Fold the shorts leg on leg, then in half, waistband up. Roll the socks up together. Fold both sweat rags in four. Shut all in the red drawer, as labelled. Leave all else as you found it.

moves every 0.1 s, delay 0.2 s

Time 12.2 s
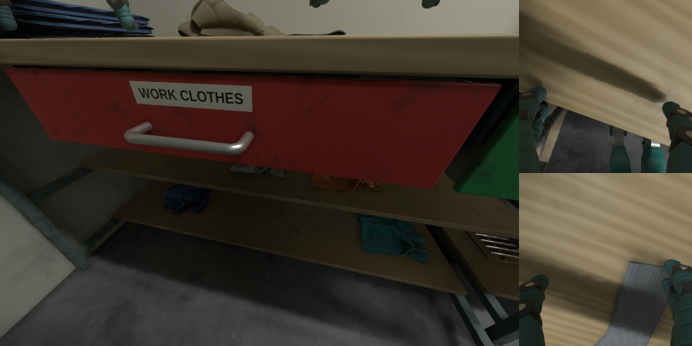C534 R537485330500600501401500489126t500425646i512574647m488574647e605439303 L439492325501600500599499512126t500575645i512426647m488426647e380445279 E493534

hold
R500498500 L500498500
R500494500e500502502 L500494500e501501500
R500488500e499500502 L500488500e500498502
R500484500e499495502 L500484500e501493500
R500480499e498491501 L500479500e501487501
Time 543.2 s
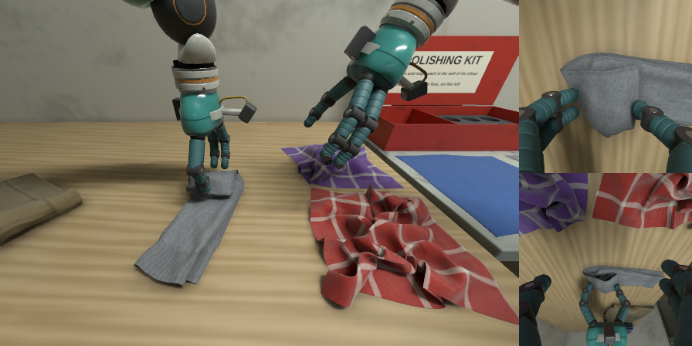C533 R525527325450587500500500400125t500428645i512570647m488570646e604494273 L478548327500600501486501401060t500539645i512462647m488462646e427446290 E500533

L501505501485500502500
L500505501485500502500
L500505501487500502500
L500504500492500501500
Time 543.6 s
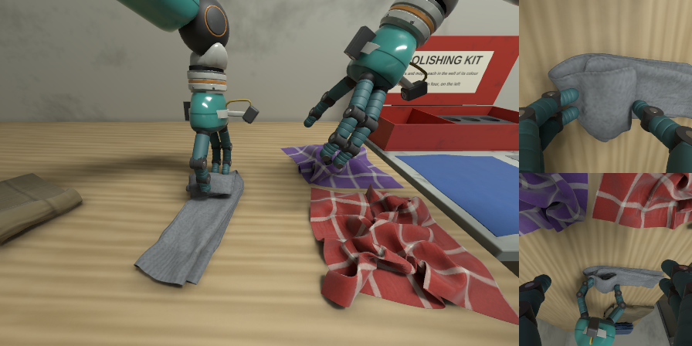C533 R525527325450587500500500400125t500428645i512570647m488570646e604494273 L478550327496597476487475404060t500539645i512462646m488462646e434459292 E500533

hold
L500503498499501501500
hold
Li500498501
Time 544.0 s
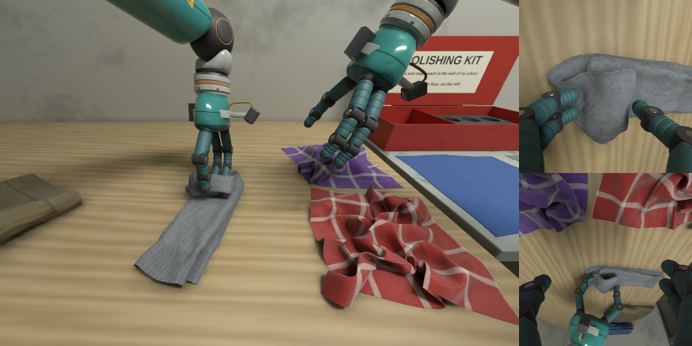C533 R525528322450587500501500400125t500428645i512570647m488570646e604495270 L478552324496595469487469406060t500539645i512463646m488462646e438464289 E500533

L499502499
L499498499
L499494499i500497501
L499491499i500498501
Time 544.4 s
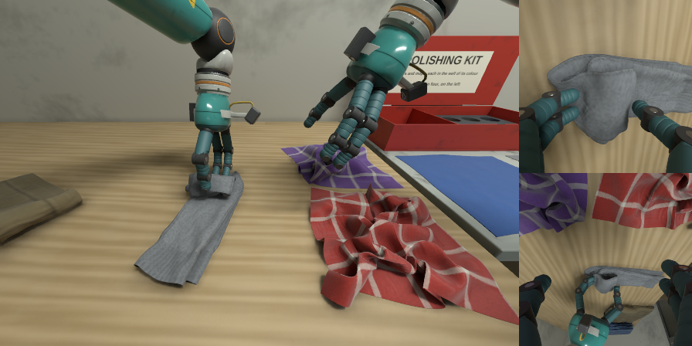C533 R525527325450587500500500400125t500428645i512570647m488570646e604494273 L478550327495595469486468406060t500539645i512462646m488462646e438463293 E500533

L499490500500499500500
L500491502i500501500
L500492505
L501495507
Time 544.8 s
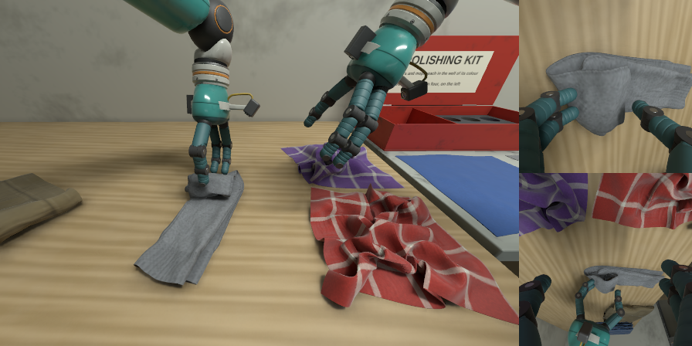C533 R525527325450587500500500400125t500428645i512570647m488570646e604494273 L478547327495595469487468406061t500539645i512460647m488462646e437461293 E500533

L502497509
L502500509
L501502509
L500502506
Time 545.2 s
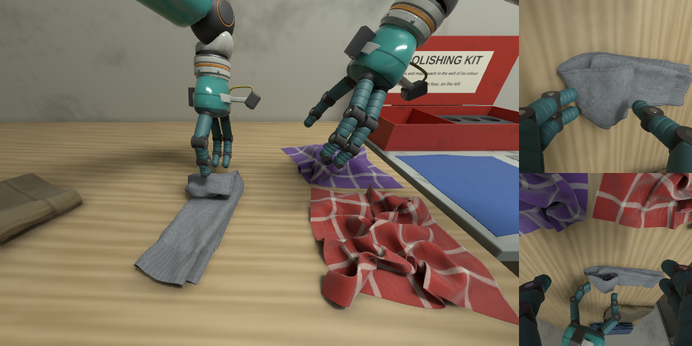C533 R525527325450587500500500400125t500428645i512570647m488570646e604494273 L478545331496595468487468406061t500539645i512461647m488462646e440462293 E500533

hold
hold
hold
L499504501500495500500
L497508502499491500500
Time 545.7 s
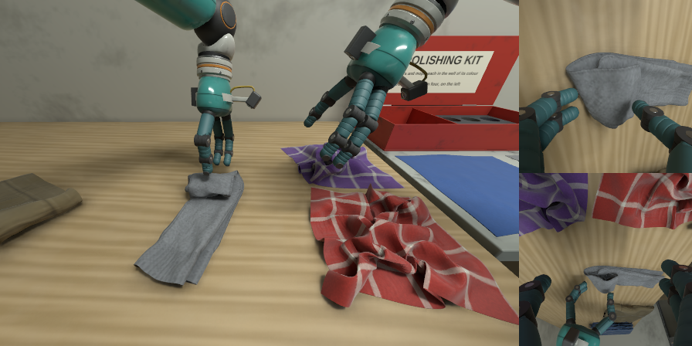C533 R525527325450587500500500400125t500428645i512570647m488570646e604494273 L478545332495595469487468406061t500539645i512461647m488462646e441463293 E500533

L497510502499490500500
L498510502500492500500
L498510501500494500500
L499510500500496500500
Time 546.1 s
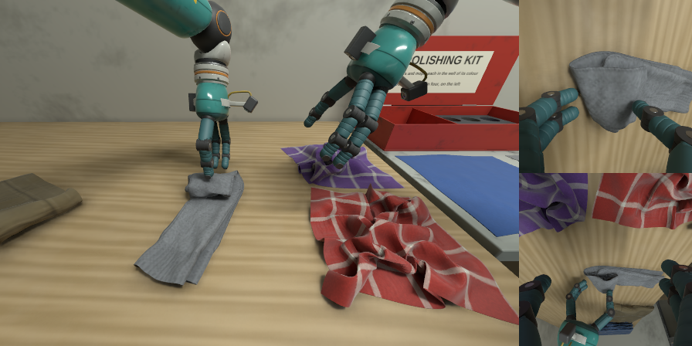C533 R525527325450587500500500400125t500428645i512570647m488570646e604494273 L477548333499595467497467406061t500539645i512461647m488462646e441466293 E500533

hold
L500502500
hold
hold
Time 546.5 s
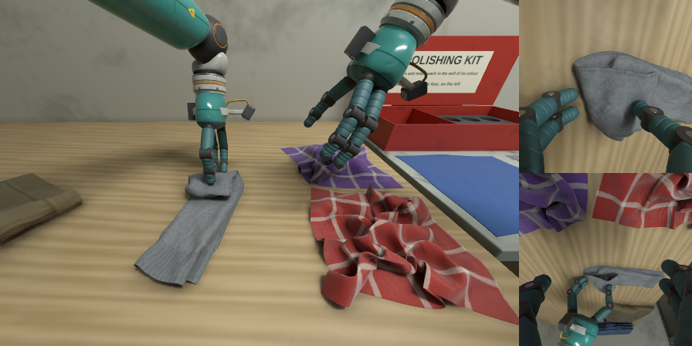C533 R525527325450587500500500400125t500428645i512570647m488570646e604494273 L477552333501595467503467406061t500539645i512461647m488462646e440468293 E500533

L500500499499500500500t500492500i500508500m500508500
L500500497t500488500i500512500m500512500
L500501496498501500500t500488500i500512500m500512500e502498500
L500501497498501500500
L501501497498501500500t500491498i500507498m500506499
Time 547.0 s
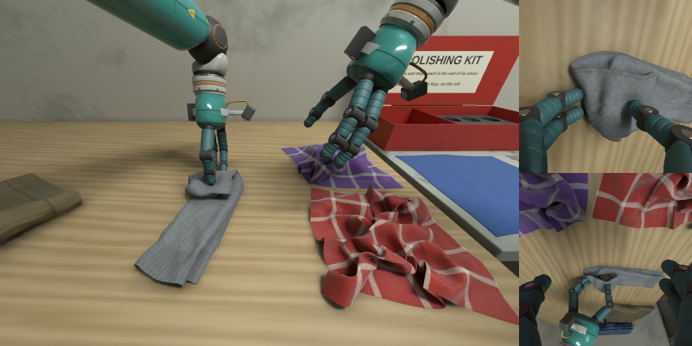C533 R525527325450587500500500400125t500428645i512570647m488570646e604494273 L477552332501594466502466406042t500530646i512470647m488471647e441468293 E500533

L500500497498500500500t500483495i500514496m500513497
L500501496498500500500t500478492i500518495m500517495
L500501496498501500500t500482493m500515495
L501501497498501500500t500491497i500509498m500509498
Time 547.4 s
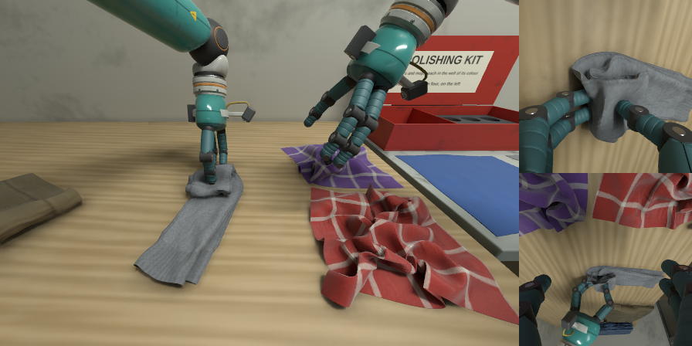C534 R526529319450587500500500400125t500428645i512570647m488570646e605496266 L478554325501593463502463407020t500517643i512480645m488480645e443470287 E500533

L500501497498501500500t500497500i500504500m500503500
L500501497498501500500t500500502i500501501m500501502
L500501497498501500500t500501502i500500501m500500501
Lt500501501i500500501m500500501
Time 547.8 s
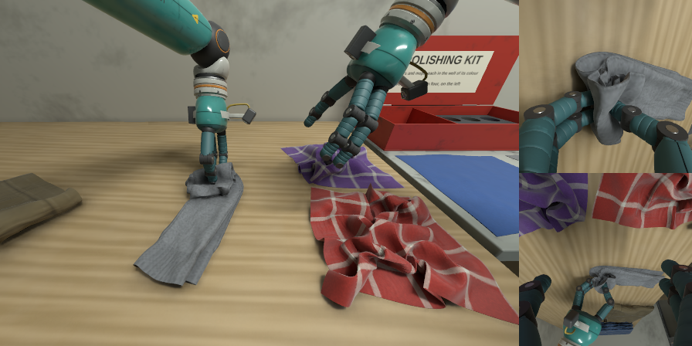C534 R526529319450587500500500400125t500428645i512570647m488570646e605496266 L479554323500592461500461408009t500512642i512486644m488486644e443471287 E500533

Lt500501501
Lt500501501i500500501m500500501
Lt500501501m500499501
hold
L500500500501500500500t500499500i500502500m500502500
L500498499506500500500t500492497i500507498m500507498
L499495498512500500500t500485493i500512495m500513495
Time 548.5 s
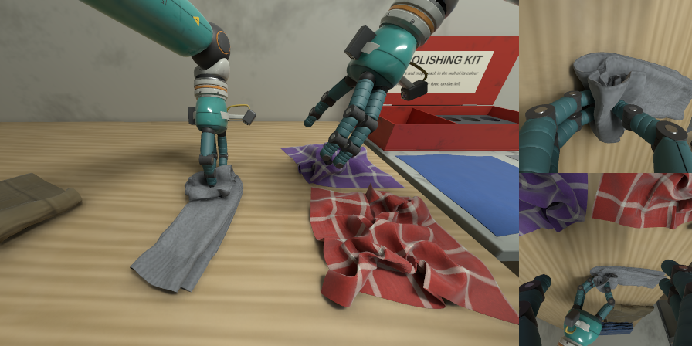C534 R526529319450587500500500400125t500428645i512570647m488570646e605496266 L479554323500591459500459409014t500515645i512484646m488484646e444472287 E500533

L499493496515501500500t500481491i500515494m500515494
L500494496515501500500i500514494m500514494
L500495497514502500500
L500495497514502499500
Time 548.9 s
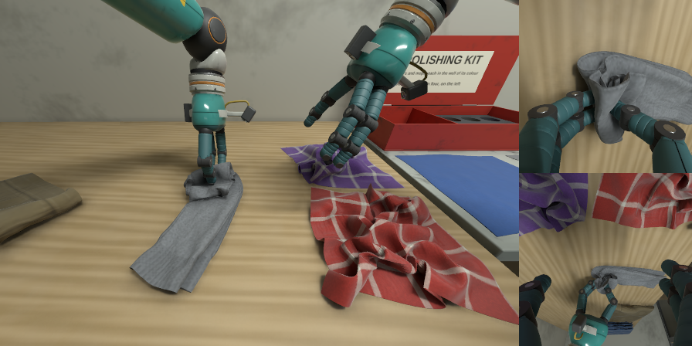C534 R526529319450587500500500400125t500428645i512570647m488570646e605496266 L478553322499596474499474404007t500512643i512487645m488488645e436462286 E500533

L500495496515502499500
L500495496515502499500e496473494
L500495496515502500500
L500495497515502500500
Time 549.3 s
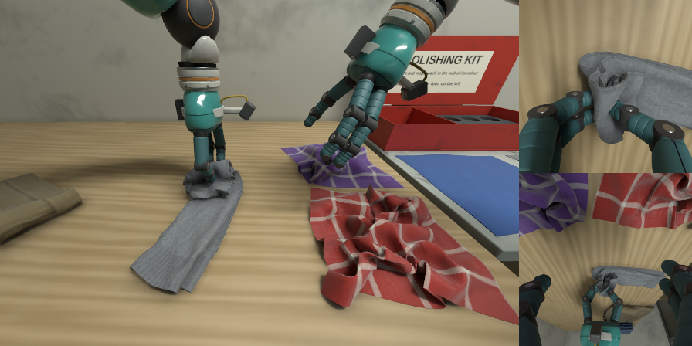C533 R525528321450587500500500400125t500428645i512570647m488570646e604496269 L477550323500600495497495400006t500511643i512487646m488487646e428450286 E500533

L500496496514502499500i500515494
L500496496514502499500e501483495
L499496496515502499500e496490496
L499497496515502499500e490498498
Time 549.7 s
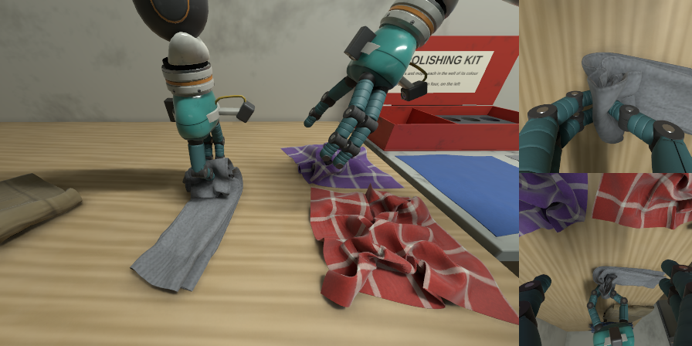C533 R525528322450587500501500400125t500428645i512570647m488570646e604495270 L477548322501598517494517402006t500510643i512486646m488487646e429439284 E500533

L500496497515502499500t500485493e487504499
L500497497515502498500e487508500
L501496497515502498500
L500498495515503498500
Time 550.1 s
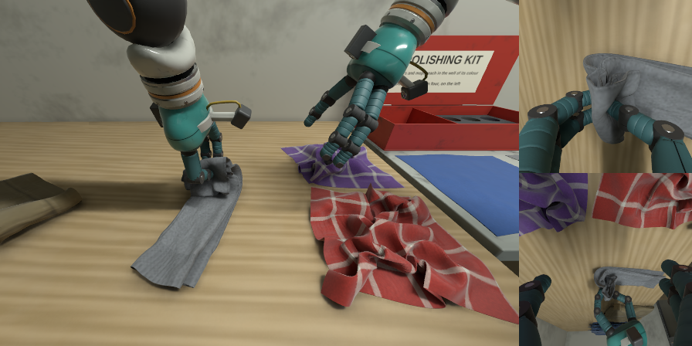C534 R526529319450587500500500400125t500428645i512570647m488570646e605496266 L478547318504591541491541409006t500510642i512486646m488487646e425439280 E500533

L500499495515503498500t500486494m500514494
L500499495515503498500t500487494i500515494
L500499495515503498500
L500499495514503498500
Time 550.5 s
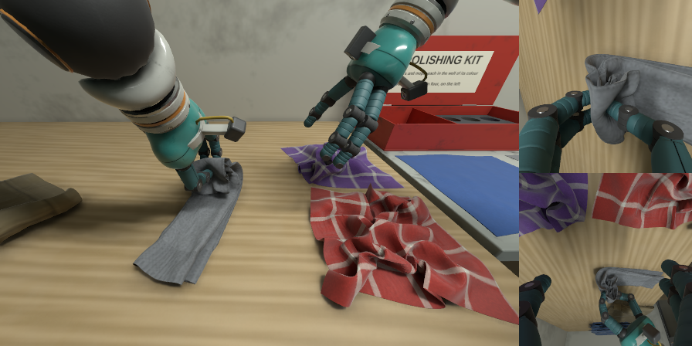C533 R525528321450587500500500400125t500428645i512570647m488570646e604496269 L477545318507582557489558419006t500509642i512486647m488487646e421443283 E500533

L500499497509502499500t500488495i500515494m500513495
hold
Lt500489495i500514494
hold
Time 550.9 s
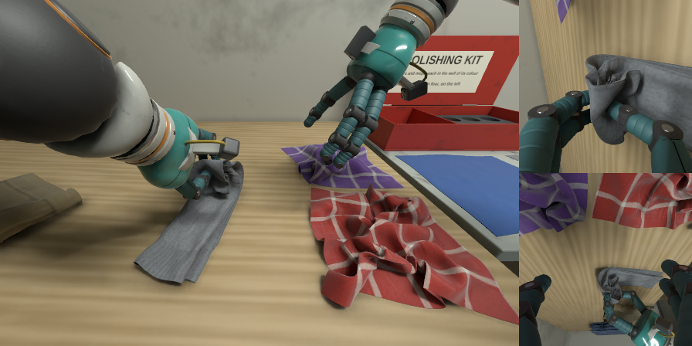C534 R526529319450587500500500400125t500428645i512570647m488570646e605496266 L478545315512570571488572431006t500509642i512485647m488486646e420450282 E500533

Lt500490496m500513495
Li500513495m500512495
hold
Lt500490496
Lt500491496i500512495m500511495
hold
Lt500491497
Lm500511496
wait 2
Lt500492497i500511496
Lm500510496
Lt500493497i500510496m500509496
Lt500494498
Li500509497m500508497
hold
Lt500495498
L500501500500501499500i500508497m500507497
L500502497501502499500
L499503495501502499500t500495498
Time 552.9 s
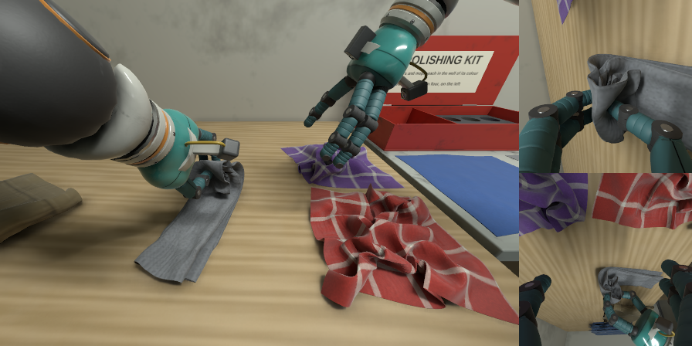C534 R526529319450587500500500400125t500428645i512570647m488570646e605496266 L478545315512569571488572432007t500510644i512486647m488486647e420450282 E500533

L499503494501502500500
L499503493t500496499
L499504492500501500500
L500504491t500495498
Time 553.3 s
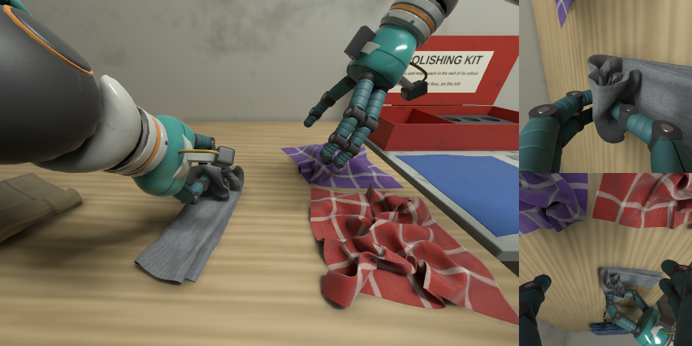C534 R526529319450587500500500400125t500428645i512570647m488570646e605496266 L478546313515568571486573433007t500511644i512486647m488486647e419452282 E500533

L501504490500501500500t500495498m500506498e481524497
L499504492i500507498e467539493
L496504493499500500500e475528493
L497504493498500501500i500506498e491511497
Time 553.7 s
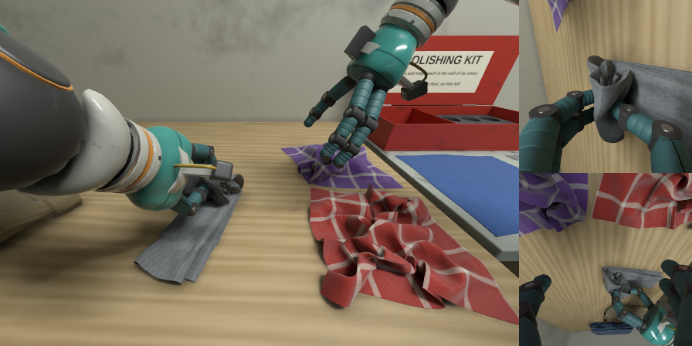C533 R525528322450587500501500400125t500428645i512570647m488570646e604495270 L477547311515569571486573433008t500511644i512486647m488487647e414456284 E500533

L499503494
L499505492498500500500t500496499
L499505492498500500500m500505498
L498504493497500500500
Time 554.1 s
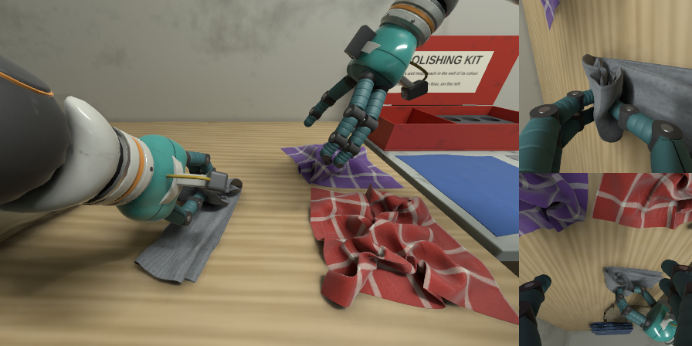C533 R525527325450587500500500400125t500428645i512570647m488570646e604494273 L476548312515570569485571431008t500511644i512486647m488486647e408463286 E500533

L498505493496500501500t500496499
L499504494497500501500i500505498
L500502496t500497499m500504499
L500501499499500500500
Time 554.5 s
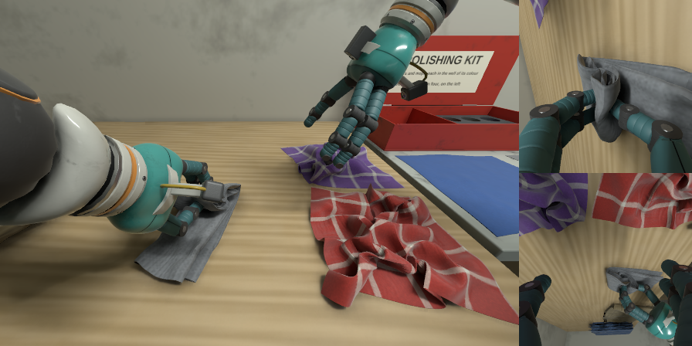C534 R526529319450587500500500400125t500428645i512570647m488570646e605496266 L476552302515574566484567428008t500512645i512487647m488487647e409465280 E500533

L500500500t500497499i500504499
Lt500498499m500503499
Li500503499
hold
hold
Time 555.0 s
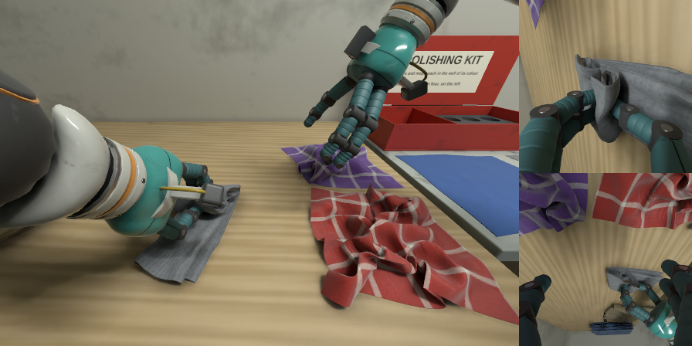C534 R526529319450587500500500400125t500428645i512570647m488570646e605496266 L476552302515574565485567427009t500513645i512487647m488487647e409465280 E500533

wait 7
L500501500495500502500
L500501499490500503500t500501500i500500499m500500499
L500500499488500503500t500509501i500492500m500492500
L499501497487500503500t500515501i500487500m500486500
L499501497487500503500t500514500i500487500m500487500
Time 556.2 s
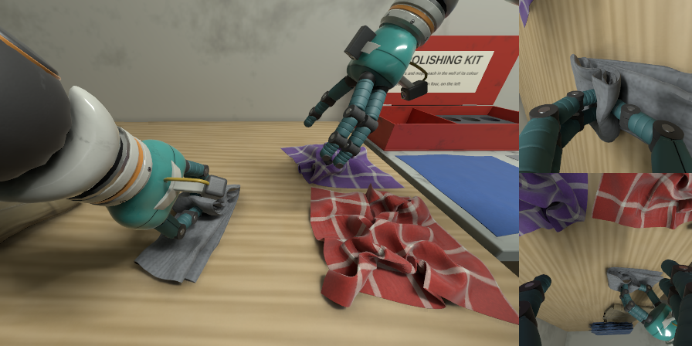C534 R526529319450587500500500400125t500428645i512570647m488570646e605496266 L476552301512582556482557420014t500516646i512485647m488485647e410461280 E500533

L500501497487500502500
L500501497487500502500
L499500497487500503500t500503500e508484501
L499500497488500503500
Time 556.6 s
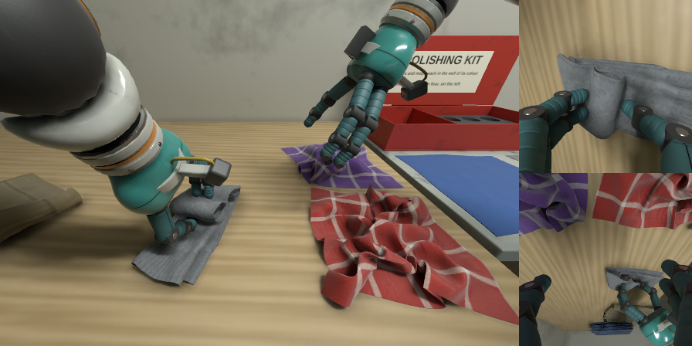C534 R526529319450587500500500400125t500428645i512570647m488570646e605496266 L476553300509591541481542411038t500528646i512473647m488473647e411456280 E500533

L499500497488500503500
L499499498487500503500t500500499
L500499498488500502500t500499500
L500499499493500501500
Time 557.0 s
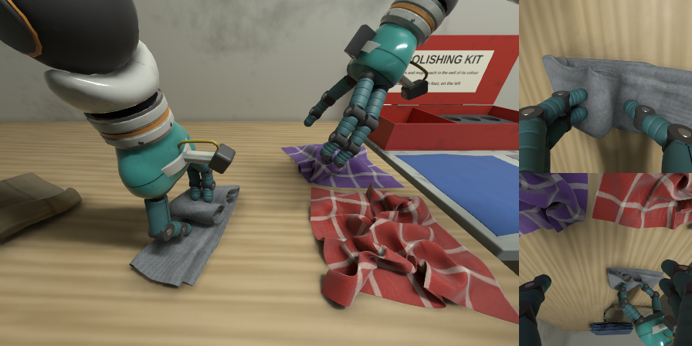C533 R525528321450587500500500400125t500428645i512570647m488570646e604495269 L474552300505597524479525405041t500530646i512472647m488472647e412449282 E500533

hold
Li500501499
hold
hold
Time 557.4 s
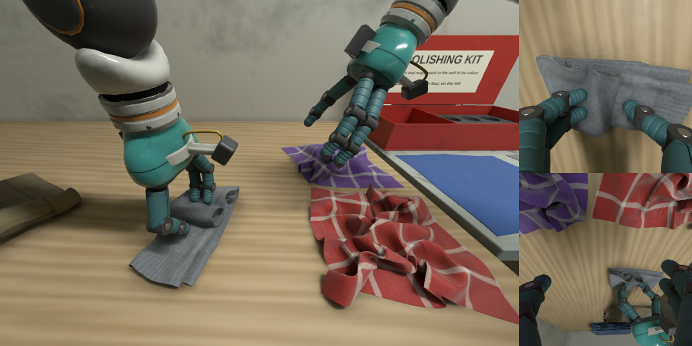C534 R526529319450587500500500400125t500428645i512570647m488570646e605496267 L475552298504599516479516404040t500529646i512472646m488472647e415448280 E500533

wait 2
Li500501500
L500500500499500500500t500502500i500499500m500499500
L500496499495499501500t500511500i500489501m500489500
L500491498491499503500t500512500i500485500m500485499
L500487498488500503500i500487500
L500485499487500503500i500495500m500495500
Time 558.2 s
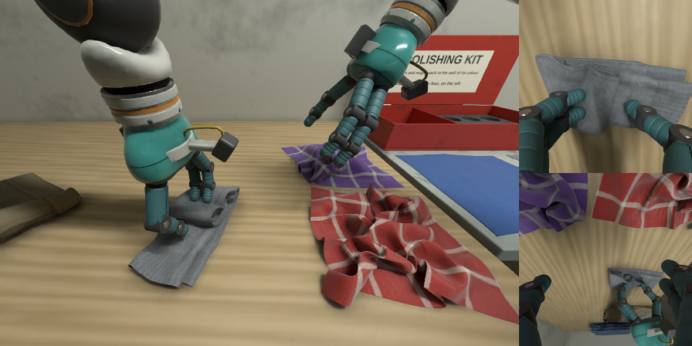C534 R526529319450587500500500400125t500428645i512570647m488570646e605496267 L475551297502599511479511403050t500534646i512467647m488467647e415448280 E500533

L501484501487500502500
L501486503489500502500i500501500m500502501
L501488505490500502500i500501500
L502490506491500502500i500501500m500501500e509500503
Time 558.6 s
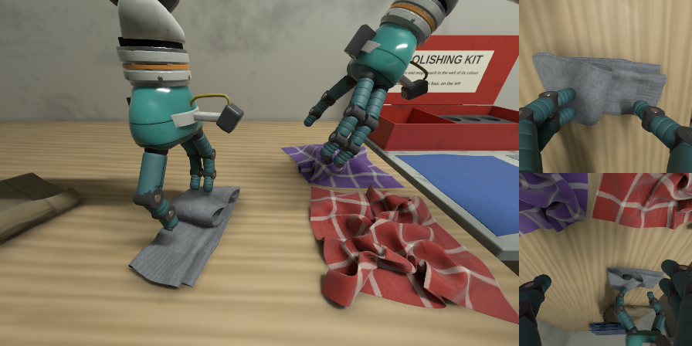C534 R526529319450587500500500400125t500428645i512570647m488570646e605496267 L476545297498600492479492403065t500541645i512459647m488459646e416446280 E500533

L502493508492500502500
L502497511494500502500
L502500512495500502500
L502501513495500501500
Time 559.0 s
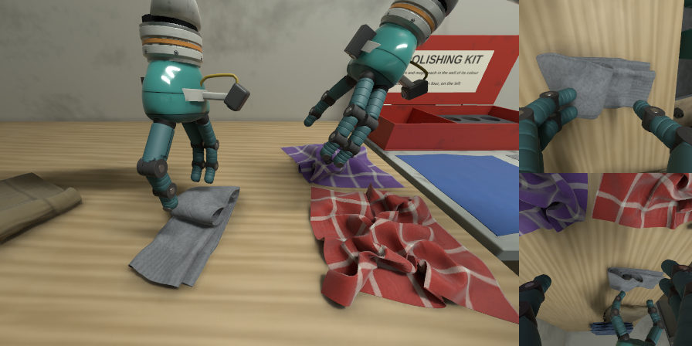C534 R526529319450587500500500400125t500428645i512570647m488570646e605496267 L476541300495598480479479404064t500541645i512459647m488460647e420447282 E500533

L502501513494499501500
L502501512494499501500
L502500509496500501500
L501500504
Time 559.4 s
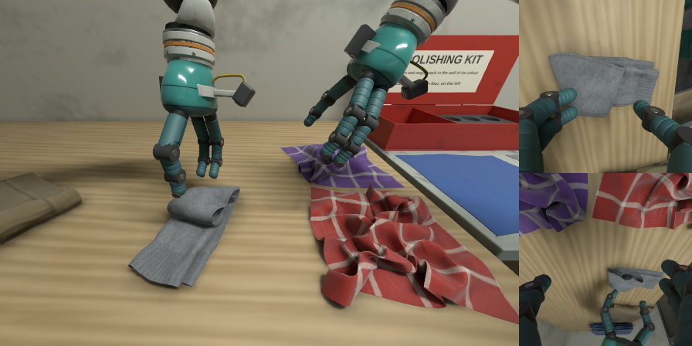C534 R526528319450587500500500400125t500428645i512570647m488570646e605496267 L477541305494596471481471406064t500541645i512460647m488460647e424452284 E500533

hold
hold
hold
L500500502 B498500500
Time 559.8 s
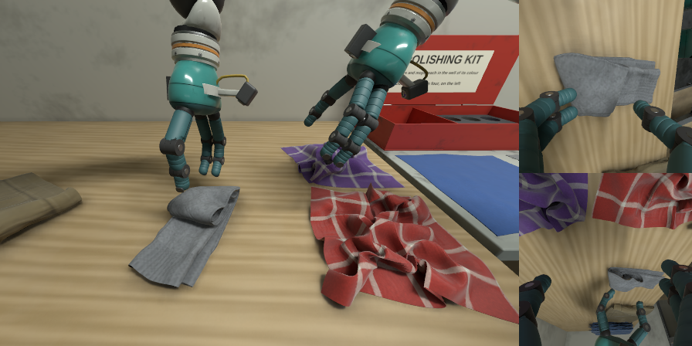C534 R526528319450587500500500400125t500428645i512570647m488570646e605496267 L477541307493595469480468407064t500541645i512460647m488460647e427454285 E500533

L500500505 B495500500
L500500507 B493500500
L500499509 B490500500
L500500511 B488500500
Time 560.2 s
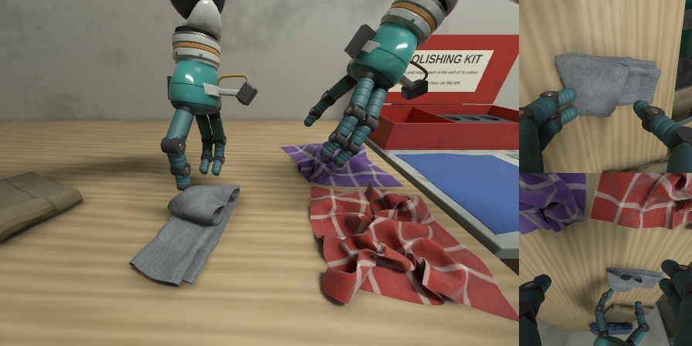C533 R526526321450587500501500400125t500428645i512570647m488570646e606493270 L477538310493595469481468407064t500541645i512460647m488460647e427451286 E500533

L500500513 B487500500
L500500514 B486500500
L499500514 B485500500
L500500514 B485500500
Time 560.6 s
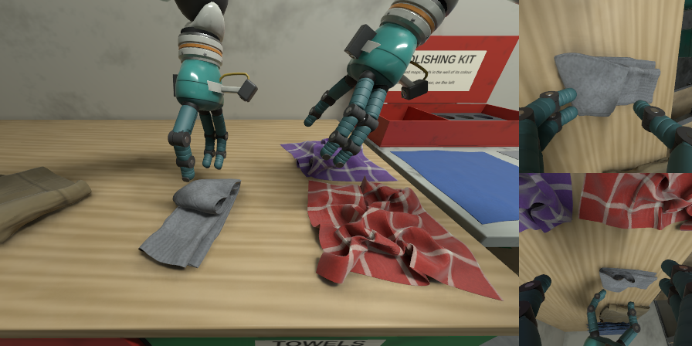C532 R525525322450587500500500400125t500428645i512570647m488570646e604493270 L476538316493595469480468407064t500541645i512460647m488460647e428453289 E500533

L500500513 B486500500
L500500512 B488500500
L500500511 B490500500
L500500510 B491500500
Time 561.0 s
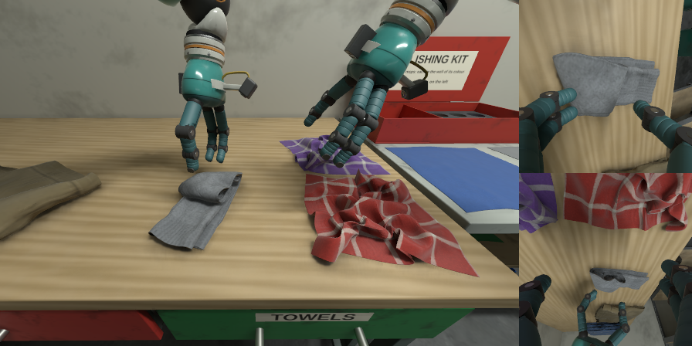C533 R523527323450587500500500400125t500428645i512570647m488570646e603495271 L475540323493595469480468407064t500541645i512460647m488460647e430457291 E500533

L500501506 B494500500
L500500503 B497500500
L500500502
hold
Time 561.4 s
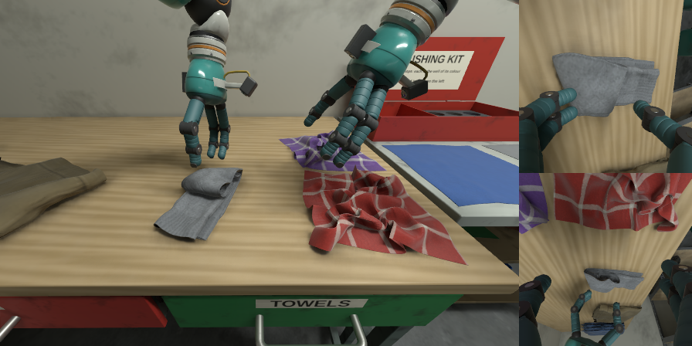C532 R526526322450587500500500400125t500428645i512570647m488570646e606494271 L478539326493595469481469407064t500541645i512460647m488460647e436458290 E500533

hold
hold
L500502503
L500504507499500500500
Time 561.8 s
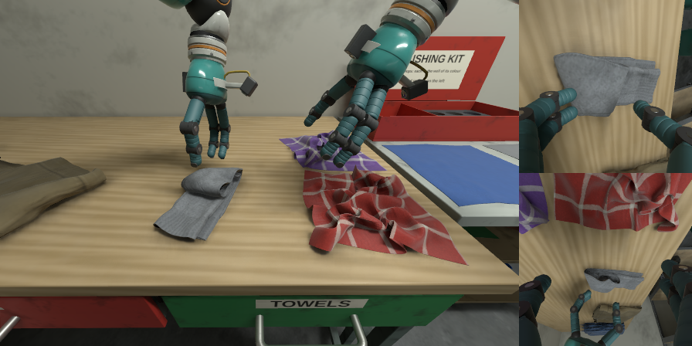C533 R526526322450587500500500400125t500428645i512570647m488570646e606494270 L478539326493595469481469407064t500541645i512460647m488460647e436458290 E500533

L500506509
L501507509
L500508506
L500509504499500500500
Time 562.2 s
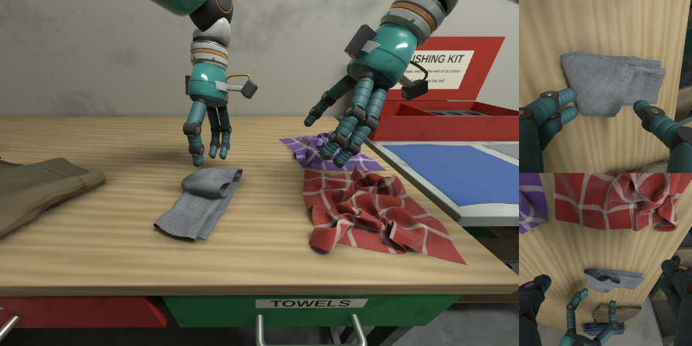C533 R526526322450587500500500400125t500428645i512570647m488570646e606494270 L478541329493595468481468407064t500541645i512460647m488460647e439461290 E500533

L500510503
L501511501499501500500
L500511501
L500511500
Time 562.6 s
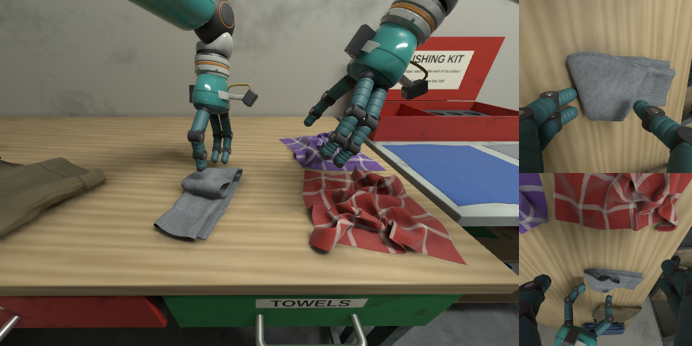C532 R526526322450587500500500400125t500428645i512570647m488570646e606494271 L478545331493594467481467408064t500541645i512460647m488460647e443466290 E500533

L500510500
L500510500
L500507500
hold
